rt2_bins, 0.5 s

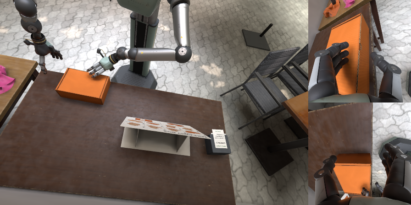R 615 -296 139, 12 2 -99, -97 -23 -12, 119, tips 0 -70 145, 23 67 147, 0 67 147, -23 68 146. L 521 -84 93, 52 -64 -56, -82 -20 -53, 54, tips 0 37 145, 23 -35 146, 0 -35 147, -23 -36 146. Base. Camera 999 395 883, -49 -4 -87, -36 92 16

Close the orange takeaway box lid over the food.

0 150 152 130 127 130 128 34 128 133 128 128 124 128 128 124 128 128 123 128 128 127 138 128 128 128 142 128 128 128 128 128 128 128 128 128 128 128 129 128 128 128
